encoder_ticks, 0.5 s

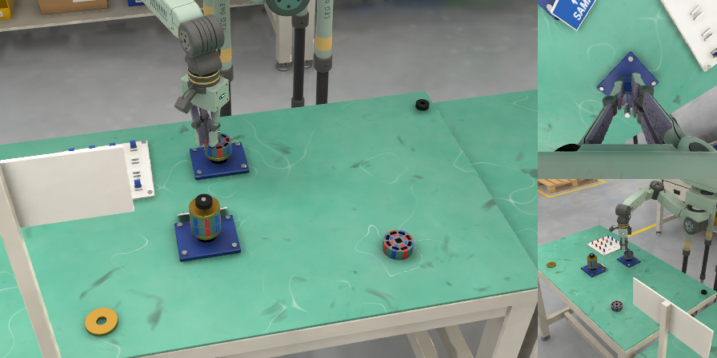R joints 95 108 -85 115 -71 87 66, 581 -249 95, 0 0 -100, -72 -70 0, 12. Torso joints 618. Base. Camera 1831 -388 1088, -73 16 -67, 21 98 0
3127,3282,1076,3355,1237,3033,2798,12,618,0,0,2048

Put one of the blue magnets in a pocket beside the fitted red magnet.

3125,3272,1058,3362,1219,3019,2803,7,618,0,0,2048
